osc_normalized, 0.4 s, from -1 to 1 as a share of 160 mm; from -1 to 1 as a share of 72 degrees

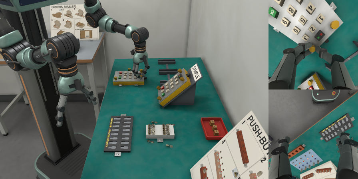R 477 -203 202, 0 0 -100, 0 100 0, 126, tips 0 -75 146, 12 74 147, -12 74 147. L 352 341 51, 0 0 -100, 32 95 0, 8, tips 0 13 145, 12 -11 146, -12 -12 147. Base. Camera 1031 -570 679, -53 66 -54, 79 61 -4

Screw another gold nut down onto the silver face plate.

[0.000, 0.000, 0.000, 0.000, 0.000, 0.000, -1.00, 0.000, 0.000, 0.000, 0.000, 0.000, 0.000, 0.000, 0.000, 0.000, 0.007, -0.006, -0.001, -0.001, -0.002, -0.691, 1.00, 0.000, 0.000, 0.000, 0.000, 0.000, 0.000, 0.000, 0.000, 0.000, 0.000, 0.000, 0.000]
